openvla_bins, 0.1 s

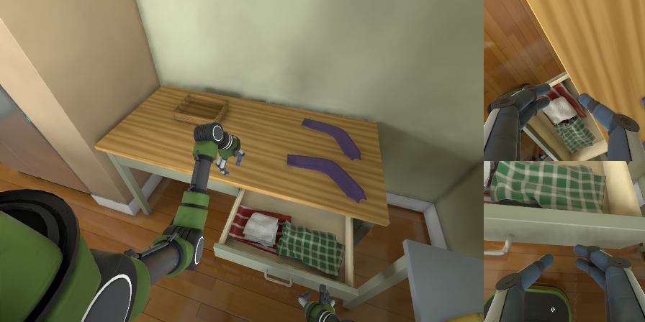R 258 477 789, 21 13 97, 97 5 -22, 30, tips 0 -24 146, 12 23 147, -12 24 146. L -42 24 921, 4 64 76, 79 -49 37, 43, tips 0 31 145, 12 -29 146, -12 -30 147. Base. Head 21 47. Camera 1566, 0 -68 -73

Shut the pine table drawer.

129 125 130 129 128 128 61 128 128 128 128 128 128 128 128 128 128 128 128 128 128 128 87 128 128 128 128 128 128 128 128 128 128 128 128 128 128
